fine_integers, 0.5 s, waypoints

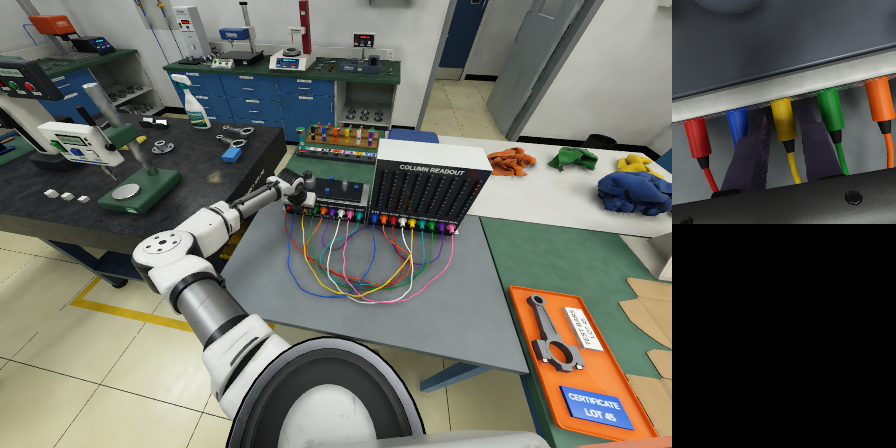R 885 64 59, 40 -10 -91, -27 -96 -1, 24. Base. Camera 249 -6 670, 67 -5 -74, -8 -100 0
88518,6385,5872,29927,-4185,6572,2393,0,0,0

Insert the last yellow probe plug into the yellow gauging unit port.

87508,6683,7299,29942,-4166,6512,2365,-60,-31,-1
